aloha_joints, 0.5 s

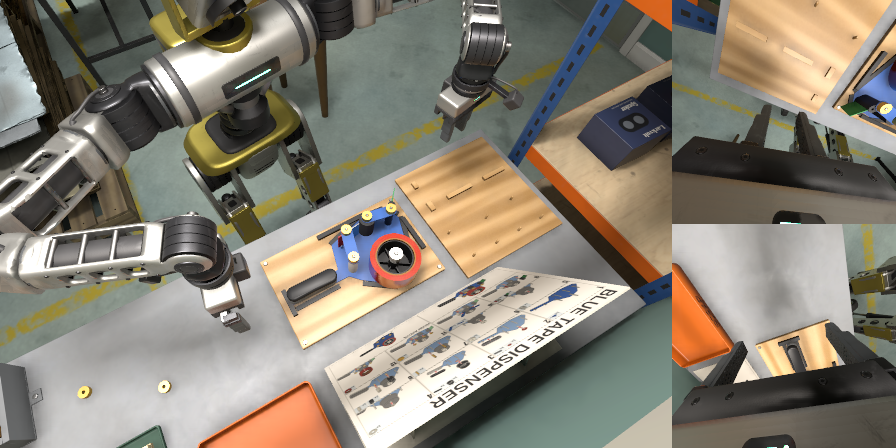R joints 107 61 -98 120 -79 92 -15, 369 -239 1005, 0 0 -100, -96 29 0, 110. L joints 99 76 -88 123 98 -98 -130, 349 309 1002, 0 0 -100, 5 -100 0, 35. Torso joints 402. Base. Camera 653 -209 1659, -38 26 -89, 61 79 -3
[1.722, 1.322, -1.534, 2.138, 1.703, -1.703, -2.268, 0.32, 1.871, 1.073, -1.709, 2.101, -1.383, 1.611, -0.255, 1.00, 0.402, 0.000, 0.000, 0.000]

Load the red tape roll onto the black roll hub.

done
